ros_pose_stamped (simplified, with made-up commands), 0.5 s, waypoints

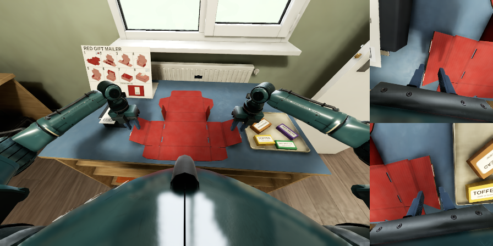R 470 -254 60, 0 10 -99, -1 -99 -10, 38. L 479 248 59, -2 -11 -99, -3 -99 11, 35. Base. Head 0 50. Camera 108 0 532, 64 0 -77, 0 -100 0
right_pose: {position: {x: 0.4701, y: -0.2541, z: 0.0596}, orientation: {x: -0.999, y: 0.004, z: -0.001, w: 0.051}}
right_gripper: {position: 0.0383}
left_pose: {position: {x: 0.4792, y: 0.2482, z: 0.0594}, orientation: {x: 0.998, y: -0.014, z: -0.008, w: 0.055}}
left_gripper: {position: 0.0353}
base: {forward: 0.0000, left: 0.0000, turn_left: 0.000}
head: {pan: -0.001, tilt: 0.871}

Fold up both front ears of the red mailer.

right_pose: {position: {x: 0.3788, y: -0.1951, z: 0.0695}, orientation: {x: -0.999, y: 0.004, z: -0.004, w: 0.041}}
right_gripper: {position: 0.0353}
left_pose: {position: {x: 0.3854, y: 0.1918, z: 0.0694}, orientation: {x: 0.999, y: -0.014, z: -0.007, w: 0.045}}
left_gripper: {position: 0.0350}
base: {forward: -0.0001, left: 0.0000, turn_left: 0.000}
head: {pan: -0.003, tilt: 0.871}
